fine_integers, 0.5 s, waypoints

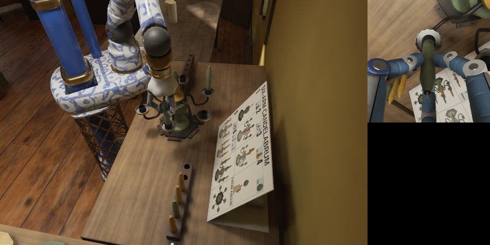R 92 -439 993, 0 4 -100, 97 -24 -1, 13, tips 0 -16 146, 12 7 145, -12 7 145. Base. Camera -67 -1019 1551, 24 64 -72, 91 -40 -5
9169,-43900,99273,-24546,-19170,-372,1314,0,-1575,14552,1182,699,14540,-1227,723,14514,0,0,0

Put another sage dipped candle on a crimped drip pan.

9241,-43841,98837,-24561,-19183,-363,1623,0,-1690,14553,1286,756,14531,-1342,771,14505,23,2,0
